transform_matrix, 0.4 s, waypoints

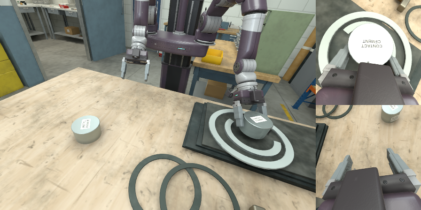R 504 -54 137, 69 21 -70, 29 -96 1, 94. L 534 454 83, 63 33 -70, 47 -88 0, 89. Camera 1042 234 434, -77 -23 -59, -35 93 8
right matrix: 0.663 0.294 0.688 0.504 0.209 -0.956 0.207 -0.054 0.718 0.006 -0.696 0.137; gripper: 0.094
left matrix: 0.620 0.471 0.627 0.534 0.333 -0.882 0.334 0.454 0.710 0.002 -0.704 0.083; gripper: 0.089

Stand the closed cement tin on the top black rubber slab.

right matrix: 0.664 0.293 0.688 0.504 0.208 -0.956 0.207 -0.054 0.718 0.006 -0.696 0.137
left matrix: 0.603 0.509 0.614 0.534 0.355 -0.861 0.365 0.479 0.715 -0.002 -0.699 0.077; gripper: 0.075
